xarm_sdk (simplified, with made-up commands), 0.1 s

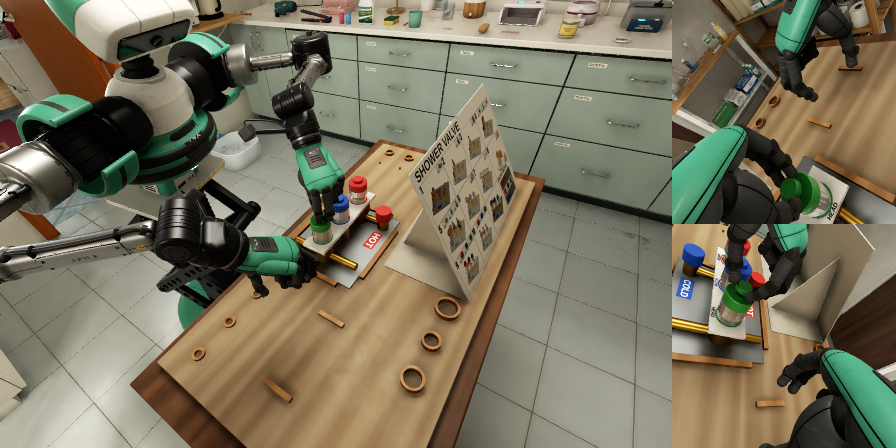R 499 -267 142, 0 0 -100, 72 70 0, 61, tips 15 9 125, 24 84 125, 6 85 125, -10 40 66, -22 39 60. L 499 -98 159, 0 -1 -100, -70 71 -1, 17, tips 15 -30 124, 24 -62 126, 6 -62 125, -10 -42 56, -22 -42 51. Base. Camera 738 -545 604, -30 66 -69, 94 34 -8
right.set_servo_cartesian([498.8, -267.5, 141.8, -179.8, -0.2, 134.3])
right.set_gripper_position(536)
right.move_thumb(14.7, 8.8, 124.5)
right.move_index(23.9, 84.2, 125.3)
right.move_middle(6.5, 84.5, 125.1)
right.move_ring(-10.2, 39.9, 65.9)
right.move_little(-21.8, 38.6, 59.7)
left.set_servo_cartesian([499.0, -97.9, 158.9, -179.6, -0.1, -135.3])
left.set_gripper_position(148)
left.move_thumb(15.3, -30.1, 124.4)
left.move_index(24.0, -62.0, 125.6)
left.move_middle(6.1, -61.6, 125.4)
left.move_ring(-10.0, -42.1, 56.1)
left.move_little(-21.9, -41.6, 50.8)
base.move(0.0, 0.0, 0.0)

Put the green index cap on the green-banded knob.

right.set_servo_cartesian([498.7, -267.6, 141.8, -179.8, -0.2, 134.3])
right.set_gripper_position(535)
right.move_thumb(14.8, 8.9, 123.7)
right.move_index(23.9, 84.0, 125.3)
right.move_middle(6.4, 84.7, 125.1)
right.move_ring(-10.2, 39.8, 65.9)
right.move_little(-21.5, 38.6, 59.7)
left.set_servo_cartesian([499.2, -98.0, 153.1, -179.6, -0.1, -135.3])
left.set_gripper_position(17)
left.move_thumb(16.2, -40.8, 121.8)
left.move_index(22.8, -55.4, 123.7)
left.move_middle(6.0, -56.2, 123.4)
left.move_ring(-10.5, -41.7, 56.7)
left.move_little(-21.5, -41.7, 50.7)
base.move(0.1, -0.1, 0.0)
